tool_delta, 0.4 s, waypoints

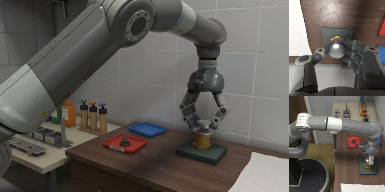R 200 251 804, 0 100 0, -83 0 56, 48, tips 0 -36 175, 30 31 177, 0 36 178, -30 31 177. Base. Camera 369, 0 20 98, 100 -1 0

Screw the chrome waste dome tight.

R500501499500499591485t500507498i500500500m500492499r500499500 B500500500
